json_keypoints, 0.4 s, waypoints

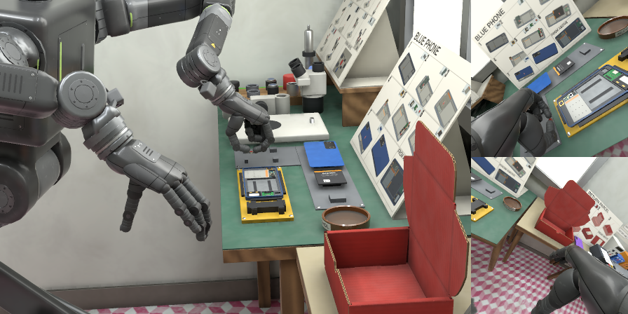R 375 -391 868, 0 0 -100, 100 0 0, 96, tips 15 -12 123, 21 106 124, 4 106 125, -13 107 122, -28 104 102. L 431 134 787, 0 0 -100, -98 -19 0, 0, tips 17 -35 106, 19 -55 108, 6 -43 68, -10 -41 60, -21 -40 55. Base. Camera 649 -1332 1329, -16 92 -35, 99 15 -5
{"right": {"points": [374.6, -390.7, 988.1, 316.7, -391.0, 868.0, 432.7, -391.0, 868.1], "thumb": [15.0, -12.0, 123.1], "index": [21.1, 105.6, 124.2], "middle": [4.0, 106.3, 125.3], "ring": [-12.5, 106.7, 121.6], "little": [-28.1, 104.4, 102.2]}, "left": {"points": [431.3, 134.6, 907.3, 421.6, 132.5, 787.3, 441.3, 136.2, 787.3], "thumb": [17.2, -34.6, 106.2], "index": [18.7, -54.6, 108.2], "middle": [6.5, -43.4, 68.0], "ring": [-10.2, -40.7, 60.4], "little": [-21.1, -40.0, 54.6]}, "base": [0.0, 0.0, 0.000]}

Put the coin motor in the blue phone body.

{"right": {"points": [375.3, -391.2, 987.6, 317.3, -391.5, 867.6, 433.3, -391.4, 867.6]}, "left": {"points": [481.5, 27.1, 907.2, 471.5, 25.2, 787.2, 491.6, 29.0, 787.2], "thumb": [18.0, -38.5, 104.1], "index": [19.0, -52.0, 106.8], "middle": [6.4, -43.4, 68.2], "ring": [-10.4, -41.0, 60.4], "little": [-20.6, -39.9, 54.9]}, "base": [0.1, -0.2, 0.000]}
